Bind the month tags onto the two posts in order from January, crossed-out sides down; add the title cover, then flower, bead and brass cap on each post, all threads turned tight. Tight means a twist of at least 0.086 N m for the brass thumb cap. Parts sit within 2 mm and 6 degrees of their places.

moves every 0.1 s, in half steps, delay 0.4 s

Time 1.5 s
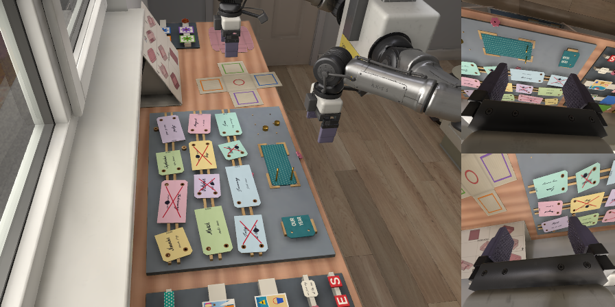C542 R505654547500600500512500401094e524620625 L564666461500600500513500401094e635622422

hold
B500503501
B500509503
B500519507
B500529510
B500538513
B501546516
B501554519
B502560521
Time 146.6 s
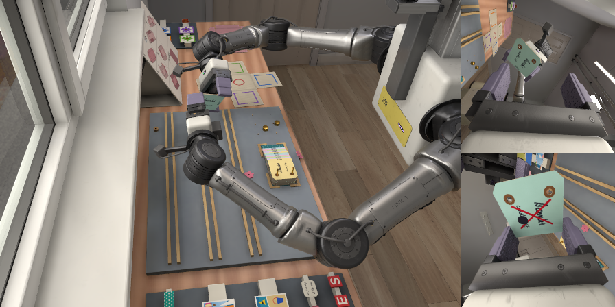C542 R497657478516534407473592529075e543658579 L484648460488495599491401494088e559678384

R498490494494502492500
hold
hold
R500502500500500500500
R500500500
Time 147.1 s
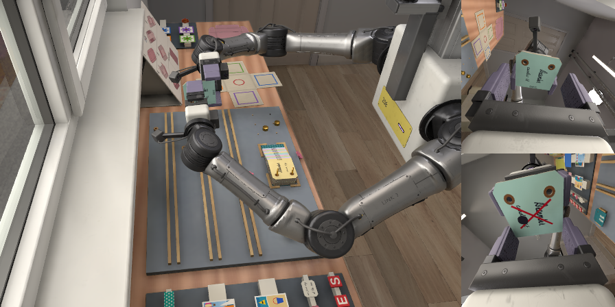C542 R494646472512508401507599509075e542662576 L483647466488492599493401491088e557680388

hold
L499500498
hold
hold
hold
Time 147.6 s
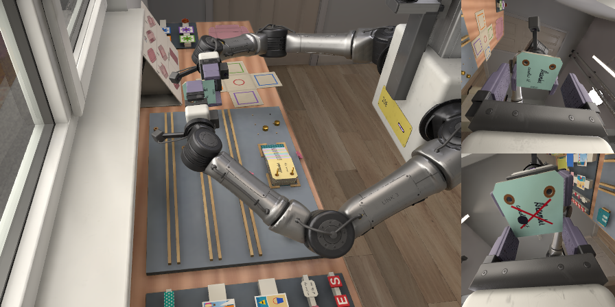C542 R494646472512508401507599509075e542662576 L483647466488492599493401491088e558680388

L499498514
L498496528
L498496531
L498498523
L499500511
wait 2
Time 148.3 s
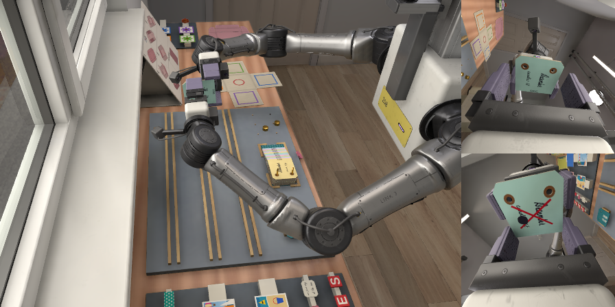C542 R494646472512508401507599509075e542662576 L483647470489492599493401491088e556680390

L500500500500498500481
hold
L500500500
hold
hold
hold
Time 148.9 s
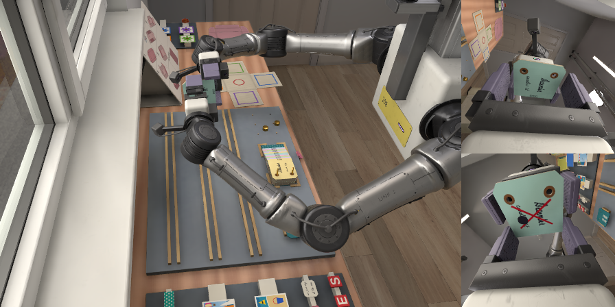C542 R494646472512508401507599509075e542662576 L483647472488492599493401491088e556680391

hold
hold
R500500500500500500513
hold
hold
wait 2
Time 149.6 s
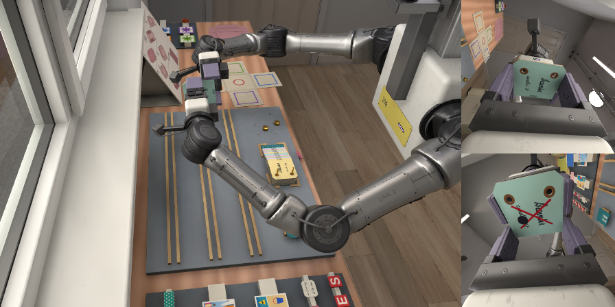C542 R494646472512508401507599509075e542662576 L483647472488492599493401491075e556680391

hold
R497500518 L508506485496502495500
R494496552 L523520462486502486500
R492506583506500510500 L544538460471498469500
R492524599518496527500 L567556483456496451500e530448412
R495546599532492544500 L580570505447490438500e525424418
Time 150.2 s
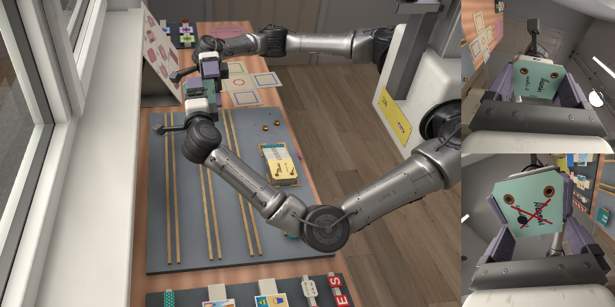C542 R494646472512508401507599509088e543662577 L483647472488492599492401492075e556680390

R499564585545486559500 L584574510441484434500
R500576571551478567500 L586574508440476436500
R502582564553470565500 L586574505440470438500
R502580564553464562500 L585572507441464443500
R502578567553458560500 L585570507439458447500
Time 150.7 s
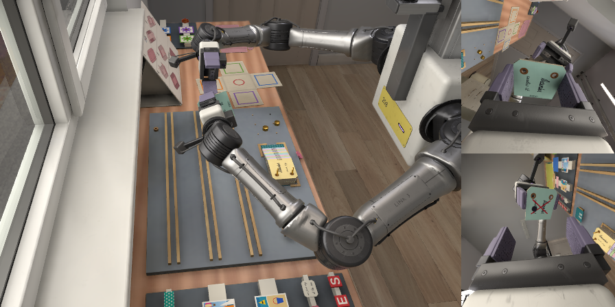C542 R492652494511526404484596524088e549658590 L498660467487531594455413522075e563666371

R503578568554452554500 L585568507439452453500e478422527
R503576568554448548500e505480509 L585566504438448458500e471428543
R503576568556444541500 L586566503436446465500e463446561
R502572570557440536500 L588564504437442472500e457458579
R500574568556438529500 L579570503443446480500e460472579
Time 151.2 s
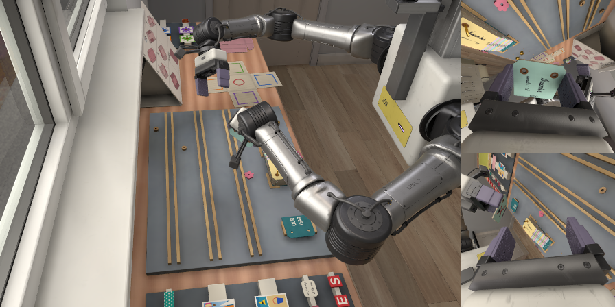C542 R493673512508573432427551545088e551654595 L520679469492580560412466533075e561646370

R502566564554440523500 L565574502457460487500e466498574
R502554551544450515500 L547568502474476494500
R501538536531464508500 L527554504487488498500
R500522521518480503500 L513534502497496500500
R499508508508492501500
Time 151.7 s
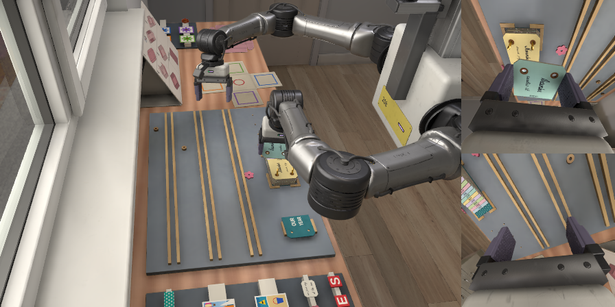C542 R493693530503598479401506511088e551650595 L542697470498600508400499495075e551637388

L500502500
hold
hold
hold
hold
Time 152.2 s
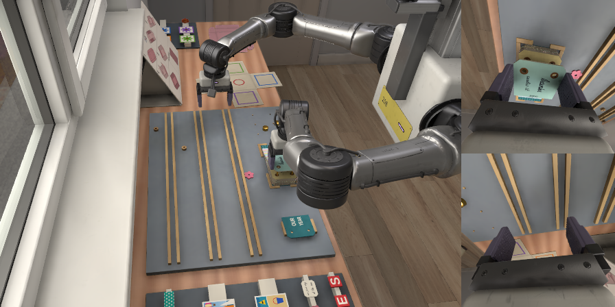C542 R494700537500600500401500488088e551650595 L547707470500600500401500487075e550640391

L498502501
L498506501
L500510500
L500512500
L500512500
L500512500
L500512500
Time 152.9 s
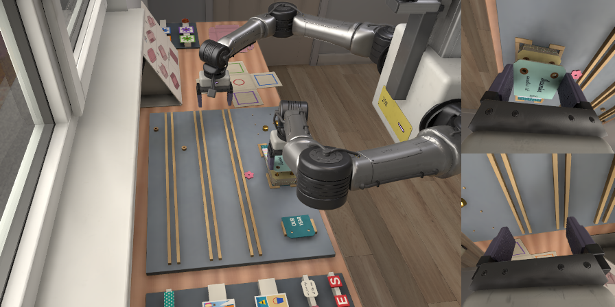C542 R494700537500600500401500488088e551650595 L547708470500600500401500487075e549641391

L500512500
L500500500
hold
hold
hold
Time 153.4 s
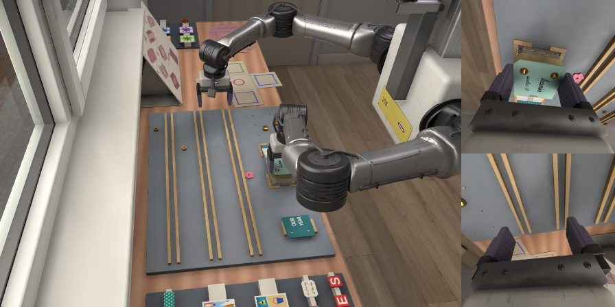C542 R493700537500600500401500488088e551650595 L547710470500600500401500487075e549643392

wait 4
L503500500
hold
L500504500
L500508500
L500510500
L500508500
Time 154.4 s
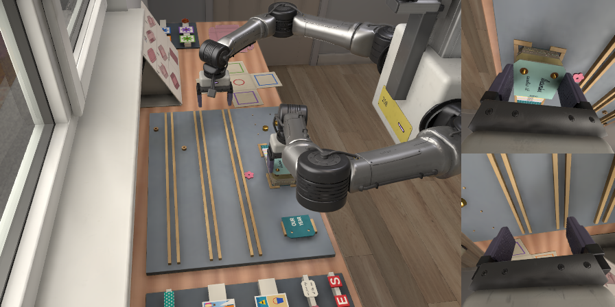C542 R494700537500600500401500488088e551650595 L547710470500600500401500487075e549643392

L500508500
L500510500
L500510500
L500506500
hold
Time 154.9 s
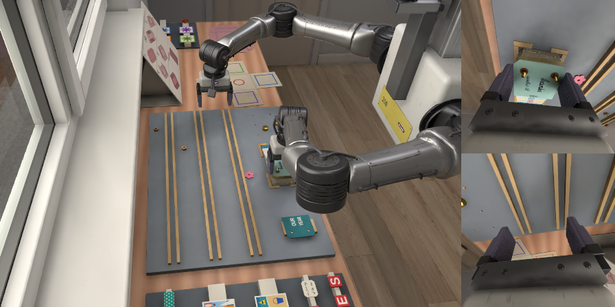C542 R494700537500600500401500488088e551650595 L547712470500600500401500487075e549644392

hold
L500500500500500500513
hold
hold
hold
hold
